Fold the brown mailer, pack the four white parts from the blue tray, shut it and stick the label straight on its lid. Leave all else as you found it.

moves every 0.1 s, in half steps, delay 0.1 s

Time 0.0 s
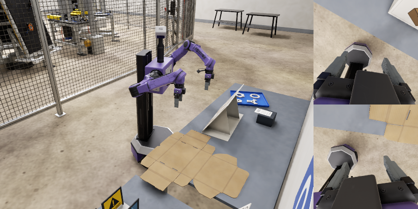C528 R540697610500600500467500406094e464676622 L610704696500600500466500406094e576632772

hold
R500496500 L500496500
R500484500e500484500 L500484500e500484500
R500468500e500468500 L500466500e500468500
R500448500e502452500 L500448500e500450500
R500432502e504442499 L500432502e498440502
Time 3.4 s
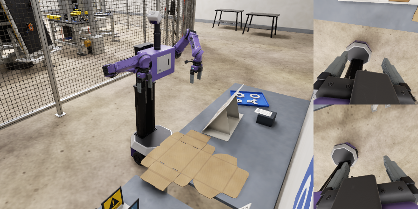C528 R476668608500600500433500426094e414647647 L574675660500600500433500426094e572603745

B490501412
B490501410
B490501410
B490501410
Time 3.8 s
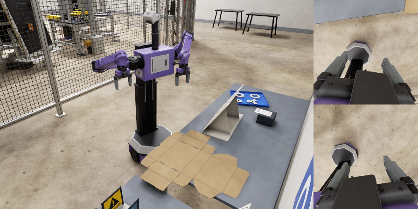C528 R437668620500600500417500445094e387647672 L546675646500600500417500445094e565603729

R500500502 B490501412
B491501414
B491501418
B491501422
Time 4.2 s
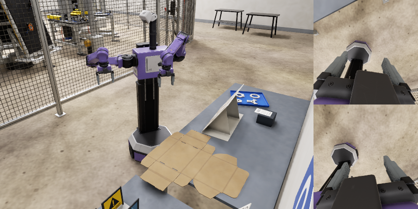C528 R403668640500600500406500467094e368647704 L515675640500600500406500467094e554603715

B492501427
R502498500 B493501433
B493501439
B494501446
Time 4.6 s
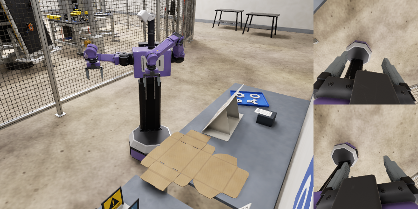C528 R380668663500600499401500486094e357647733 L489675640500600500401500486094e542603705

B495501454
R502500498 B496501462
L504500499 B497500470
B498500478
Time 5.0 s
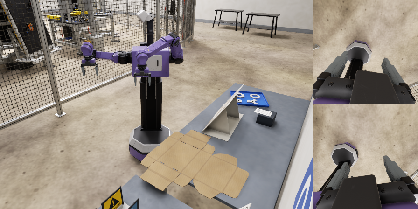C528 R368668679500600499400500499094e354647753 L473675643500600500400500499094e533603701

B499500487
R504500497 L504500499 B500500493
B506500491
B514500481
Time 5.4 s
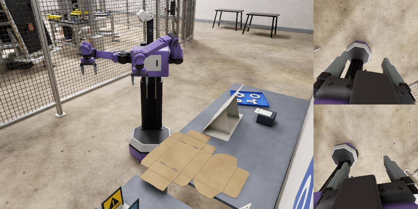C528 R365668683500600499400500503094e353647759 L469675644500600500400500503094e530603699

R498500498 B524500468
L497502494 B532499456
L495502495 B541498445
B547497435
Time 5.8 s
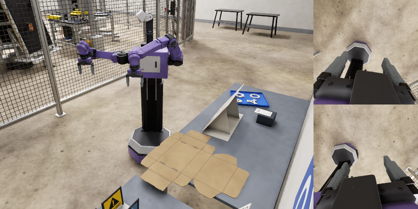C528 R358668684500600500401500511094e353647761 L458675636500600500401500511094e525603689

R498500502 B553497429
B558496422
L498500500 B562495418
B564495413
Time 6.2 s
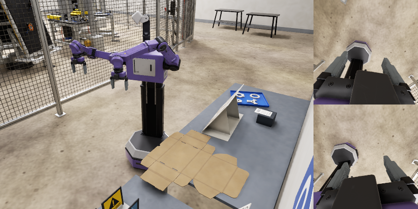C528 R341668691500600500405500531094e352647766 L430674623500600500405500531094e507603662

B565495414
B565495414
R500500502 L500500502 B563495416
B560495420
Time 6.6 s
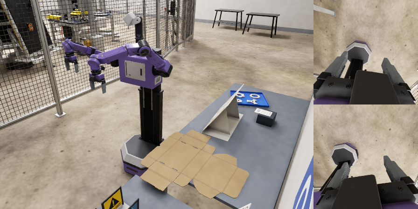C528 R324668702500600500415500553094e352647773 L393675615500600500415500553094e478603635

B556495426
B551496434
B545497444
B538498454
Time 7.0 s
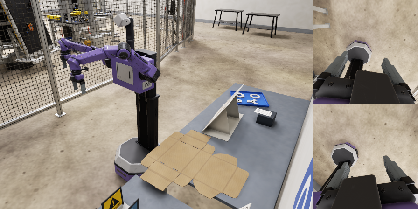C528 R311668715500600500427500569094e354647779 L361675615500600500427500569094e447603618

R502498498 L504498499 B529498463
B520499474
B511499486
R504498499 L506496501 B504499497
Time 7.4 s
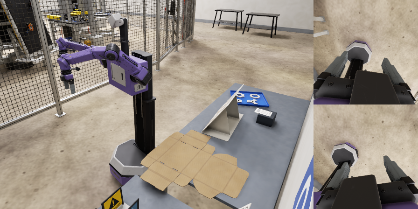C528 R305669721500600500435500576094e354647781 L346675617500600500435500576094e428603610

L506498499 B502499505
B504499513
B507499520
B510499528
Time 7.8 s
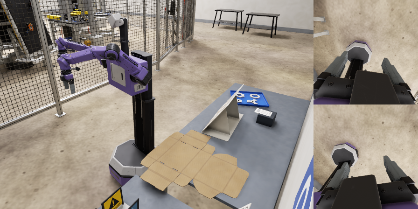C528 R304668717499600500433500574094e352647779 L347674615500600500433500574094e429603609

L499502496 B512499536
B515500544
R501498496 L502500496 B517500550
B519500556
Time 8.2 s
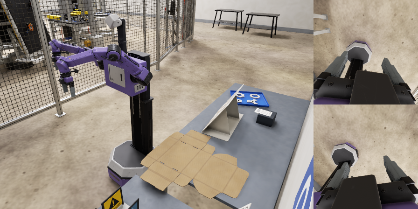C528 R298668699500600500426500567094e341647767 L351675601500600500426500567094e433603604

B521500562
L500500498 B523501570
B525501576
R502500496 B527501581
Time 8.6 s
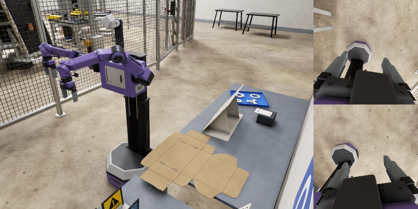C528 R292668668500600500416500554094e324647743 L360675580500600500416500554094e440603597

B528502584
L502500498 B530502590
B531503594
R502498498 B532503595
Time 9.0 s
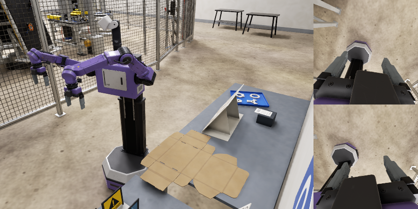C528 R293668620500600500405500532094e304647696 L381675551500600500405500532094e455603587

B532503597
B533503596
B533503598
B533504598
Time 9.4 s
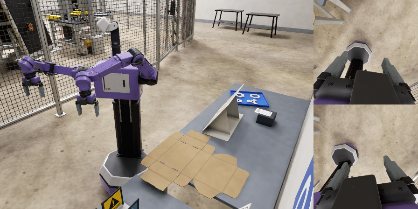C528 R304668578500600500400500510094e298647661 L405675531500600500400500510094e468603583

B533504597
B533504594
B532504590
B531504588
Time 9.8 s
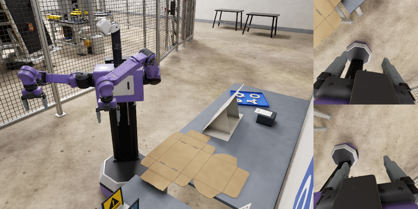C528 R329668534500600500401500484094e301647612 L439675515500600500401500484094e485603581

B530503584
B529503579
B528503576
B526503572
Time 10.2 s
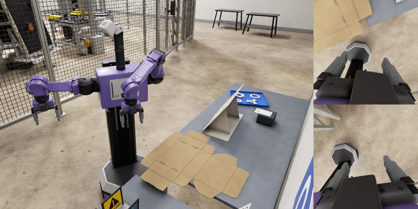C528 R360668501500600500408500461094e315647570 L471675509500600500408500461094e501603584

B524503566
B522502560
R498498504 B521502555
L498498502 B518502550
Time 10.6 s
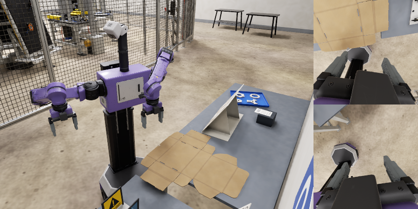C528 R393668479500600500418500443094e338647533 L500675509500600500418500443094e516603590

B516502545
B513502538
R498498504 L498498502 B511502531
B509501524
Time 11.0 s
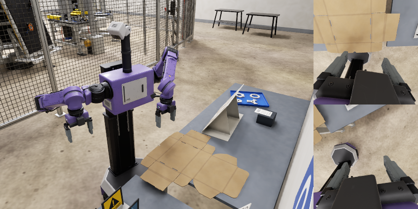C528 R411668471500600500424500435094e349647520 L515675511500600500424500435094e521603593

R496500501 B506501517
R496500501 L496500499 B503501511
hold
hold
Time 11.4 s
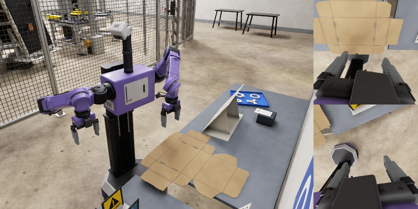C528 R418668468500600500427500432094e356647514 L520675513500600500427500432094e524603595

hold
hold
hold
B502500503
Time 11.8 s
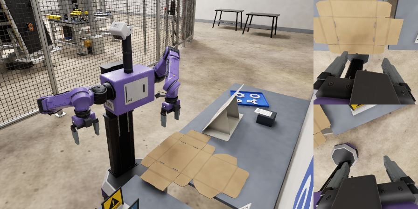C528 R418668468500600500427500432094e356647514 L520675513500600500427500432094e524603595

B508500512
B515500523
B517500524
B511500512
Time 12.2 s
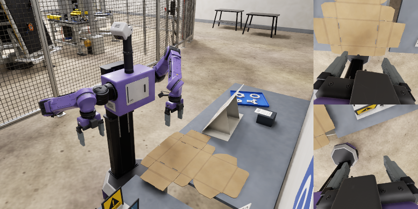C528 R427668464501600500431500428094e362647508 L527674514500600500431500428094e526603596

hold
hold
hold
hold
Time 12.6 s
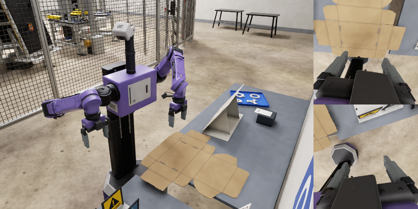C528 R429668463500600500431500428094e366647505 L529674513500600500431500428094e529603596

hold
hold
hold
hold
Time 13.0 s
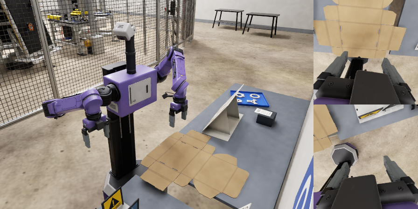C528 R431668462500600500431500427094e366647505 L530675513500600500431500427094e529603596

hold
hold
hold
L502502502
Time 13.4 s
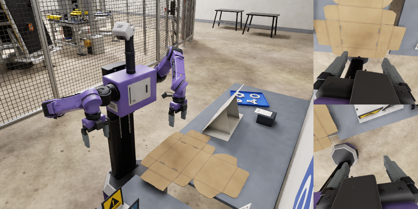C528 R431668463500600500431500427094e366647505 L530675514500600500431500427094e529603596

L503510508500498498500
L511528522502494496500e513498510
L521552541505488495500e526498517
L528578562505486493500e539498527
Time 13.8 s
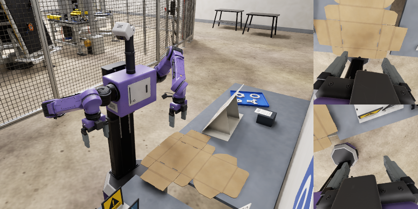C528 R431668463500600500431500427094e366647505 L531678516501600501433501426094e530603597

L528600582505484493500e548496536
L521614601503486492500e555498543
L507620616503488494500e560500548
L490618626500492498500e562502552
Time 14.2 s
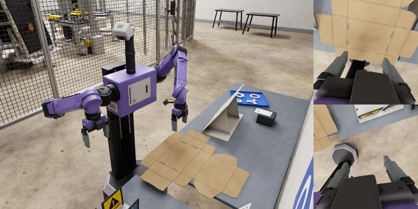C528 R431668463500600500431500427094e366647505 L535691527505600503439505421094e535602601

L472608625498496502500e558504554
L459592620495500505500e552506551
L450574607495502509500e545506546
L453554587495502509500e536506537
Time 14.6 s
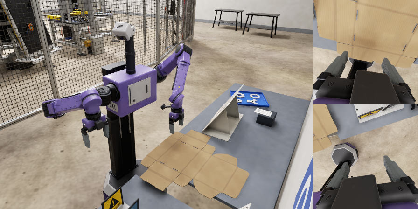C528 R431668463500600500431500427094e366647505 L531708545504600502441504420094e544603609

L462536560497502508500e525506525
L477520535499502506500e514504514
Le507504507
hold
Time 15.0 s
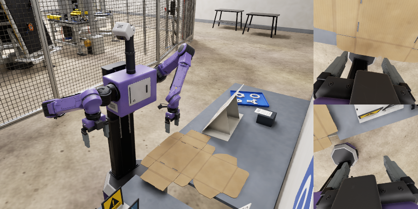C528 R431668463500600500431500427094e366647505 L526713554500600500440500420094e549603613

hold
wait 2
R504502502
R512508503502500498500
R525516509504498497500
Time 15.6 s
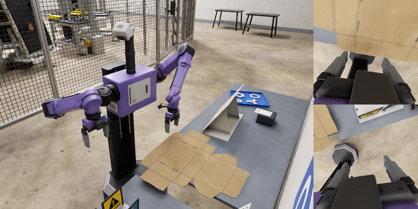C528 R431668463500600500431500427094e366647504 L526714555500600500440500420094e549604614

R544528516509498495500 L500500500
R563538524513496494500
R582546535515494490500
R597554545517492490500
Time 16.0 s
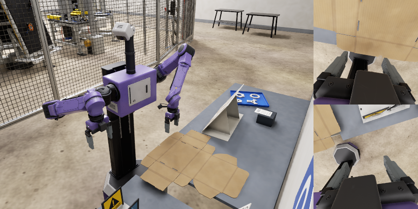C528 R437673465503600504432505427094e369649501 L525714555500600500440500420094e549604614

R612558556517490490500
R623560566517490490500
R629560577517488492500e563508451 Le502500500
R630562585515488494500e568498454
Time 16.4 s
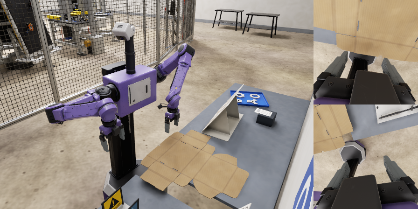C528 R451680472506599512436514425094e374651496 L525714555500600500440500420094e549604614

R627562593511486495500e572480457
R621566598506486499500e578466457
R603566592502488500500e575456465
R584566583498490502500e572446473
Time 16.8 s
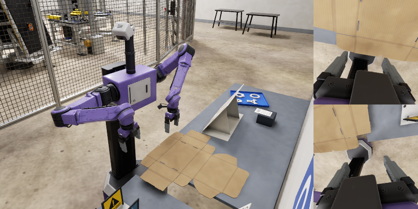C528 R470689484508598520441520422094e385650489 L525714555500600500440500420094e549603614

R566566571494494503500e569438481
R545566556489496505500e560428489
R527564540485498506500e553426497
R511560522483502506500e546422506
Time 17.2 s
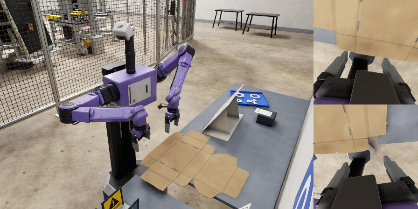C528 R482700496504598518444518419094e396641485 L526714555500600500440500420094e549604614

R499554506483504504500e537422513
R489548493483506504500e528426518
R482540482483506504500e522432519
R479532477483506504500e518442520
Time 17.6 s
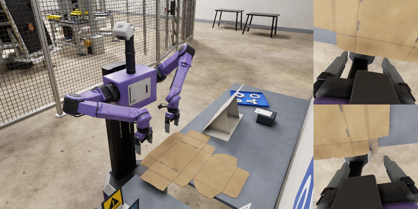C528 R483708499502599510443509418094e402630486 L526714555500600500440500420094e549604614

R479524475486506502500e512450520
R483516478488506500500e508460517
R486510482492504501500e504472513
Re503486506
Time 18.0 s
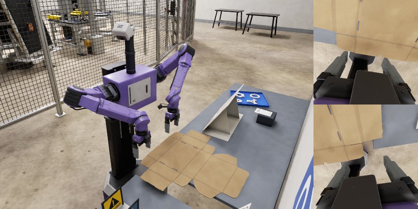C528 R480713495500600502441502420094e405622489 L526714555500600500440500420094e549604614

hold
hold
hold
R500532500498500500460 L500532500500500500460
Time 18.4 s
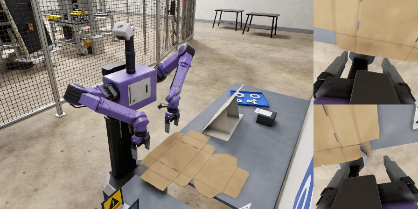C528 R479713494500600500440500420094e405620490 L525714555500600500440500420094e549604614

R500564500498500500460 L500562500500500500460
R498594500498500500460 L500592502500500500460
R500600500500500500460 L500598500500500500460e496542439
R498576500500500500460 L500576500498500500460e498534455
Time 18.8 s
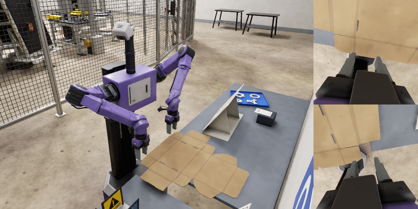C528 R479720494500600499440499420046e408621489 L525720555500600500440500420046e549606609

R500544502500500498483 L500544500498500500485
R500518502
hold
R500502502500500500500
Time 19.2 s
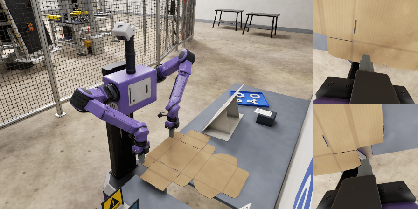C528 R479730494500600500440500420000e412625487 L526730555500600500440500420000e549610604

R500500500
L500500500
hold
hold
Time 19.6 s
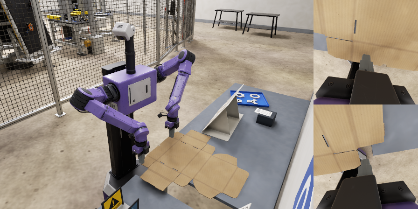C528 R479730494500600500440500420000e413625486 L526730555500600500440500420000e549610604

R500526500 L500528500
R500552498e522526487 L500552500
R500562498 L500562500
R500554498 L500552498
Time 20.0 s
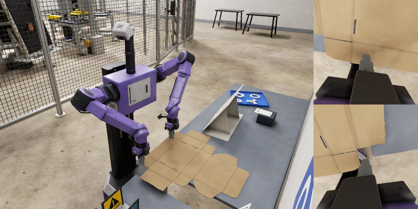C528 R479735494500600500440500420000e415627485 L525735555500600500440500420000e548613600

R504540502 L500536500
R507528511 L500524502
R512518518 L500518502
R515510522 L500514500
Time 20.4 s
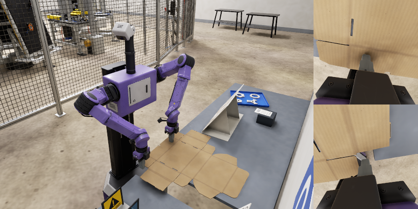C528 R480740494500600500440500420000e418629484 L525740555500600500440500420000e547615597

R514500518 L500510500
R509490511
R505480505 L500510500
R505468507 Le504510497
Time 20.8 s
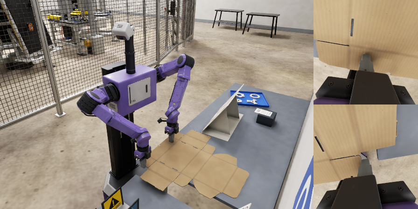C528 R481740496500600499440499420000e421629484 L525740555500600500440500420000e547616597

R509458509
R512448516e481482508
R517442522e485476510
R523438529
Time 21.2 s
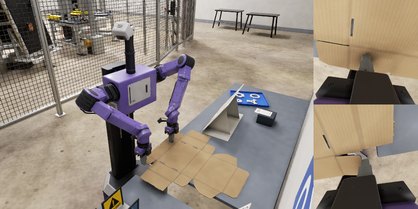C528 R482734498499600499440499420000e420626485 L525740555500600500440500420000e547616597

R529442538
R537450545
R542470554
R547488560502500498500
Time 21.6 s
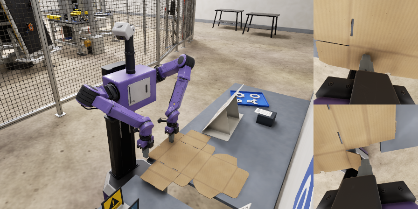C528 R486725503499600499440499420000e420621488 L525740555500600500440500420000e548616597

R549504563506500497500e558498505
R549512563509500493500e552508503
R549518561513500492500e545518498
R545524558513500490500e543520497
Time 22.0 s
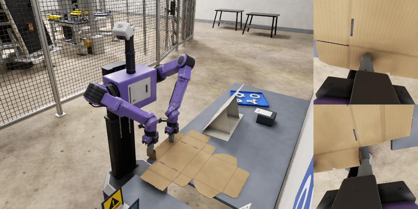C528 R494726513502600502440503420000e430620489 L525740555500600500440500420000e548616597

R544532554513500490500e541526495
R538540549513500490500e539532493
R533552542513500490500e537540491
R526558534513500490500
